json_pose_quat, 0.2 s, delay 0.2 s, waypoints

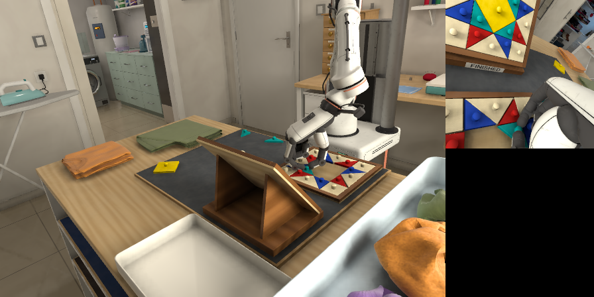R 538 202 23, 0 1 -100, 80 -60 -1, 1, tips 24 49 154, 26 80 156, 10 62 94, -14 59 84, -30 58 76. Base. Camera 1251 775 510, -53 -75 -40, -79 61 -10
{"arm": {"position": [0.538, 0.202, 0.023], "rotation": [0.004, -0.894, -0.448, 0.000], "gripper": 0.001, "thumb": [0.024, 0.049, 0.154], "index": [0.026, 0.080, 0.156], "middle": [0.010, 0.062, 0.094], "ring": [-0.014, 0.059, 0.084], "little": [-0.030, 0.058, 0.076]}, "base": [0.000, 0.000, 0.000]}

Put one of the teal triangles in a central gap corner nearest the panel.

{"arm": {"position": [0.538, 0.201, 0.023], "rotation": [0.003, -0.893, -0.449, -0.001], "gripper": 0.006, "thumb": [0.024, 0.045, 0.154], "index": [0.026, 0.084, 0.157], "middle": [0.009, 0.062, 0.094], "ring": [-0.014, 0.059, 0.085]}, "base": [0.000, -0.001, 0.000]}
